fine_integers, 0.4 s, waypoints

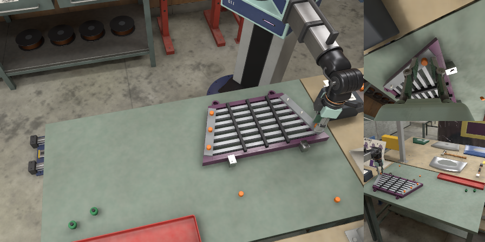R 388 541 54, 0 0 -100, 81 59 0, 29. Base. Camera 1166 628 965, -40 -40 -82, -70 71 -1
38823,54129,5359,14164,28029,-4,2915,0,0,0

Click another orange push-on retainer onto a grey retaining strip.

38826,54131,5345,14165,28046,1,2615,-5,8,1
